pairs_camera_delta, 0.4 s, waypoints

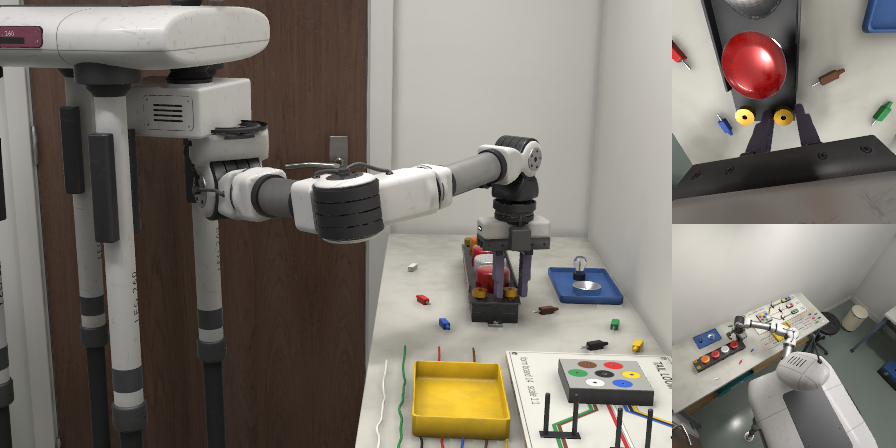R 292 109 1545, 0 97 23, 99 -3 12, 30. Base. Camera 1389, 0 -97 -24

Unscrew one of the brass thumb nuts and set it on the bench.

position x=+0 y=+0 z=-1 rotation rx=-0.1 ry=+55.5 rz=+13.1
